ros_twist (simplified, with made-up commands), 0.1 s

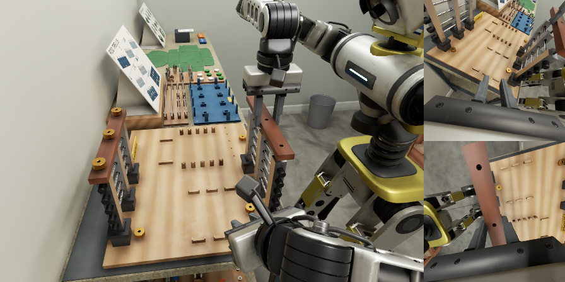R 351 65 1104, 0 0 -100, 100 0 0, 32. L 443 280 1025, 13 -77 -63, -96 -24 10, 24. Base. Camera 538 584 1419, -10 -82 -57, -99 12 -1

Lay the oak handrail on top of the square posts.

right_twist: {linear: {x: -0.004, y: 0.001, z: -0.026}, angular: {x: 0.00, y: 0.00, z: 0.00}}
right_gripper: {position: 0.000}
left_twist: {linear: {x: 0.000, y: 0.000, z: 0.000}, angular: {x: 0.00, y: 0.00, z: 0.00}}
left_gripper: {position: 0.024}
cmd_vel: {linear: {x: 0.000, y: 0.000}, angular: {z: 0.00}}
